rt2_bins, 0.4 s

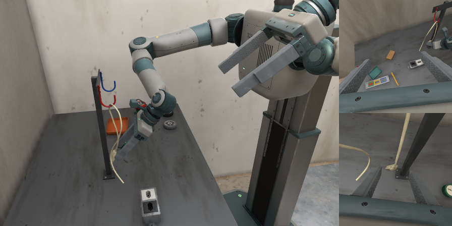R 670 -36 948, 65 -15 -74, -22 -98 0, 70. L 467 339 1346, 71 -24 -66, -34 -94 -3, 128. Camera 759 756 1528, -30 -82 -48, -94 35 0

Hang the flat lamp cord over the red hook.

0 98 135 139 129 134 128 116 128 128 128 128 128 128 0
